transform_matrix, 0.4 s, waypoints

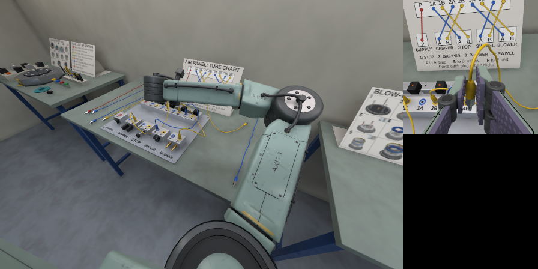R 770 255 1054, 87 -5 -49, -12 -99 -12, 12. Base. Camera 235 25 1354, 69 21 -69, 30 -95 0
matrix: 0.473 -0.121 0.873 0.770 -0.160 -0.986 -0.050 0.255 0.867 -0.116 -0.485 1.054; gripper: 0.012
base: 0.000 0.000 0.000

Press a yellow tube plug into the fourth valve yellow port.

matrix: 0.207 -0.164 0.965 0.828 0.012 -0.985 -0.170 0.279 0.978 0.046 -0.202 0.990; gripper: 0.000
